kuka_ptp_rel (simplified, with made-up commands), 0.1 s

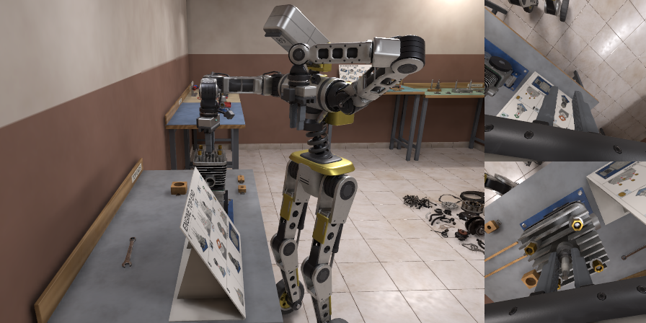R joints 92 20 -89 85 -88 92 -71, 474 -48 1047, 0 1 -100, 68 73 0, 20. L joints -18 122 39 121 -56 88 -134, 330 270 1181, 0 0 -100, 0 100 0, 24. Torso joints 481. Base. Camera 1028 1144 1431, -48 -82 -32, -87 50 0

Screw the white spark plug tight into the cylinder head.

R: PTP_REL {A1 0.02, A2 -0.05, A3 -0.04, A4 -0.03, A5 -0.04, A6 -0.03, A7 12.56}
R: GRIP(13.9)
